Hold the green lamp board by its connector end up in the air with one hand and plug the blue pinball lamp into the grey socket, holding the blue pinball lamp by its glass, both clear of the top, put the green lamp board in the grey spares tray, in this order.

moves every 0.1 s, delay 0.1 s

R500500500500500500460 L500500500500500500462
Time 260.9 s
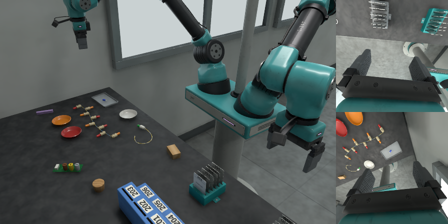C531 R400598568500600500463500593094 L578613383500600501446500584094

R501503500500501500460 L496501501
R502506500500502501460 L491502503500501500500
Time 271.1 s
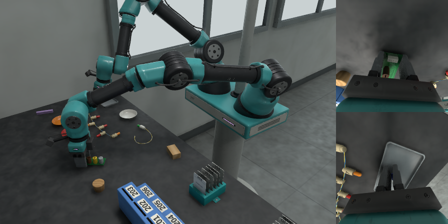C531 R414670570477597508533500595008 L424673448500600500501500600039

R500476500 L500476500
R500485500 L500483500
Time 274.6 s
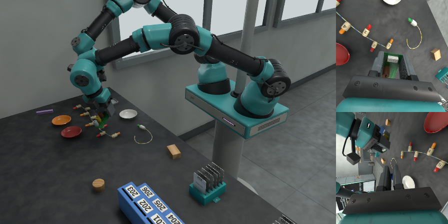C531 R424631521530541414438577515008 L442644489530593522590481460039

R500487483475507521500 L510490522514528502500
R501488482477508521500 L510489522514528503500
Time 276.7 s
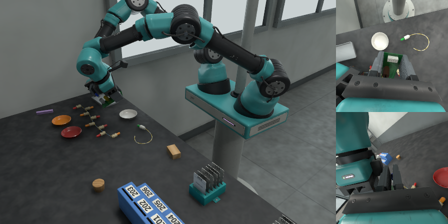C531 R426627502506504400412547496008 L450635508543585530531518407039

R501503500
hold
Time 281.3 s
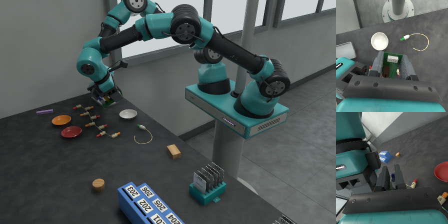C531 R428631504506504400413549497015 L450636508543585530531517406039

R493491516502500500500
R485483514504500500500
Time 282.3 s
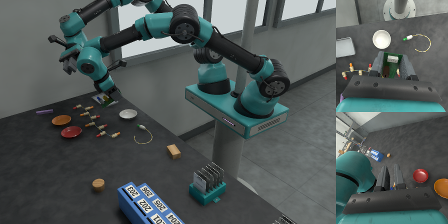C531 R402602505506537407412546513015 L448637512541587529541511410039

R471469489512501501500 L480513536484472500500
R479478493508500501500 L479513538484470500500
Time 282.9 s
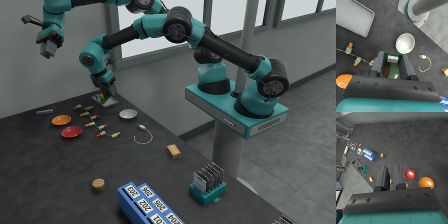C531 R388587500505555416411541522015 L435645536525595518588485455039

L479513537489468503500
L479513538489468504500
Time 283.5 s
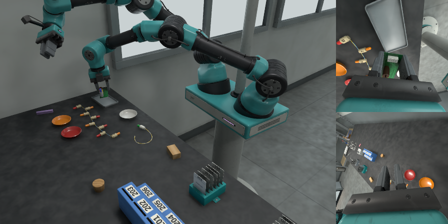C531 R387587500505555416411541522015 L421654561509599506595490529039

L485518528495475505500
L489519520497482504500
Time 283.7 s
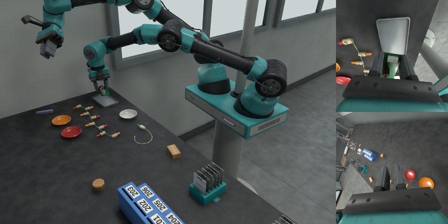C531 R387587500505555416411541522015 L416657569504600502587496550039

L493519512498490503500
L496514505499495501500
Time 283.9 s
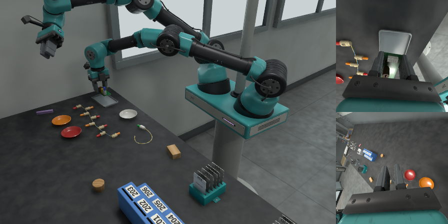C531 R387587500505555416411541522015 L414661574501600499578500562039

L499510501
L500505500
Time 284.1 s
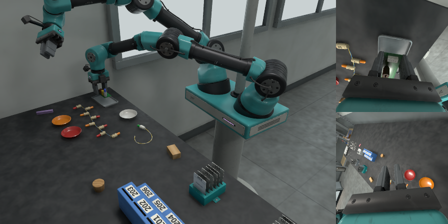C531 R387587500505555416411541522015 L413665575500600498575501566039

hold
hold
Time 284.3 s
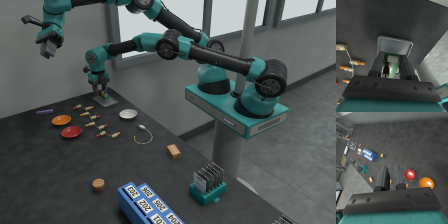C531 R387587500505555416411541522015 L413666575500600498575501566039

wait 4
L500503500
L501506500
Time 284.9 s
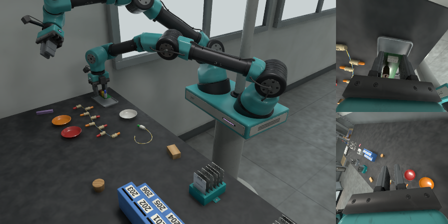C531 R387587500505555416411541522015 L413666575500600498575501566039

L501511501500500499500
L501513502
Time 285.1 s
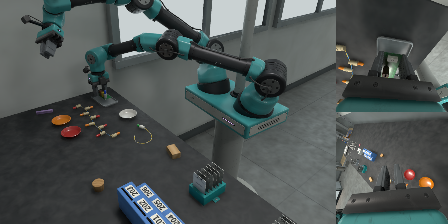C531 R387587500505555416411541522015 L413667575500600498575501566039

L501514501501499499500
L500511500
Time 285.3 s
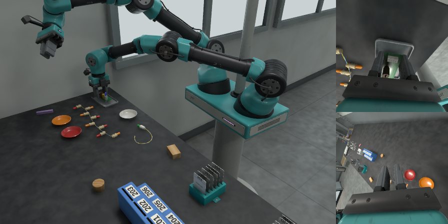C531 R387587500505555416411541522015 L413670576501600499575500566039

L500508500500500500500
L500504501
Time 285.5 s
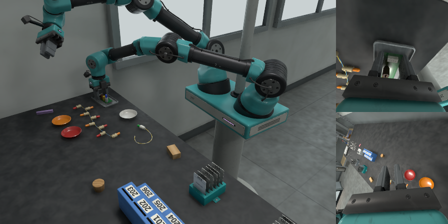C531 R387587500505555416411541522015 L413673575501600499575499566039

hold
L500501500
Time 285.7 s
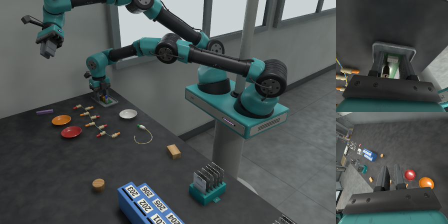C531 R387587500505555416411541522015 L413674576501600499575500566039

hold
hold
L500501500500500500510
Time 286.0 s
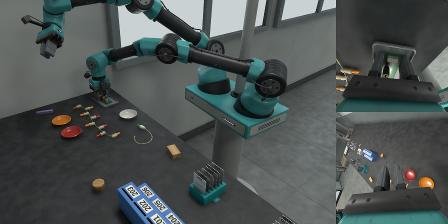C531 R387587500505555416411541522015 L413674576501600499575500566039

L500501500500500500509
hold
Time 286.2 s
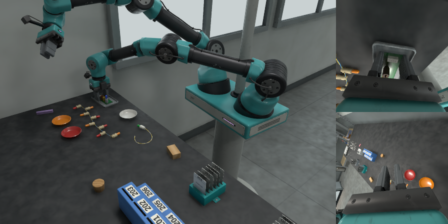C531 R387587500505555416411541522015 L413674575501600499575500566044

hold
L500499500
L500497500
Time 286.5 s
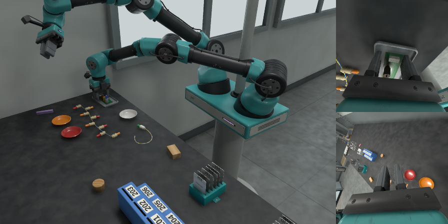C531 R387587500505555416411541522015 L413674576501600499575500566048

L500492500
L500486500
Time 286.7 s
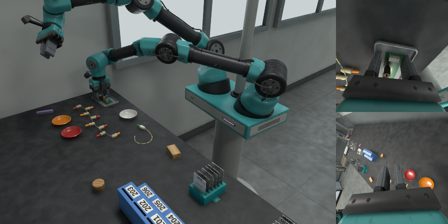C531 R387587500505555416411541522015 L413673576501600499575500566048

L500477500
L500469500
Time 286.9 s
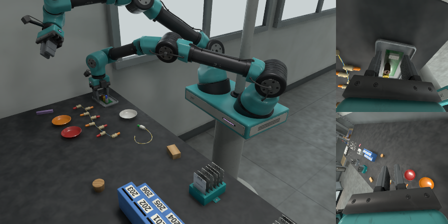C531 R387587500505555416411541522015 L413670576501600499575500566048

L500466500
L500468500
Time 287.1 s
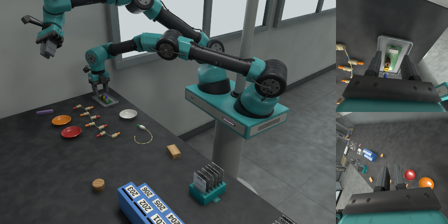C531 R387587500505555416411541522015 L413664576501600499575500566048

L500473499
L500483500
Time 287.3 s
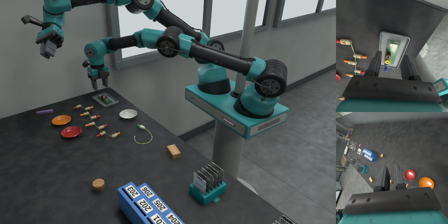C531 R387587500505555416411541522015 L413656576501600499575500566048

L500490500
hold
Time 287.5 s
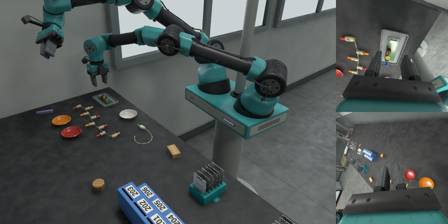C531 R387587500505555416411541522015 L413652575501600499575500566048

hold
hold
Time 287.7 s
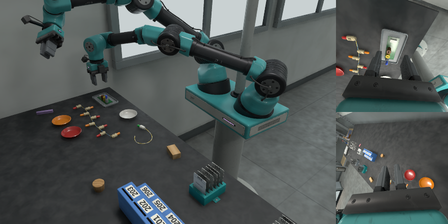C531 R387587500505555416411541522015 L413651576501600499575500566048

hold
hold
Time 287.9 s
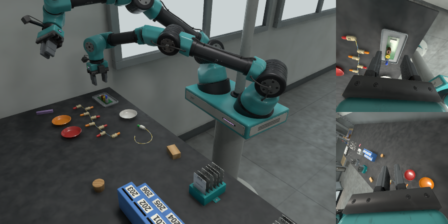C531 R387587500505555416411541522015 L413651576501600499575500566048

hold
hold
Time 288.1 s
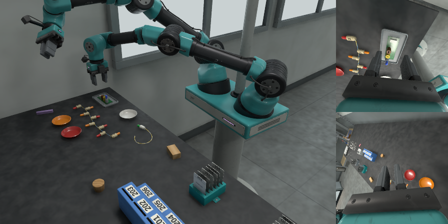C531 R387587500505555416411541522015 L413651576501600499575500566048

hold
hold
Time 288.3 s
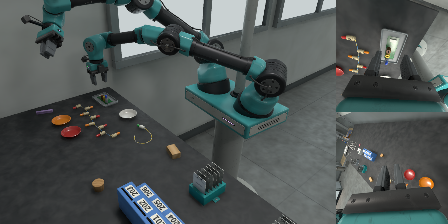C531 R387587500505555416411541522015 L413651576501600499575500566048

hold
hold
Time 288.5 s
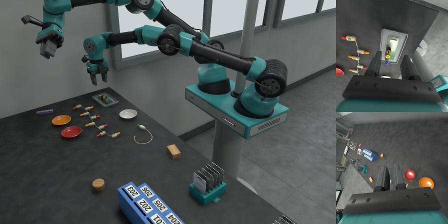C531 R387587500505555416411541522015 L413651576501600499575500566048

done
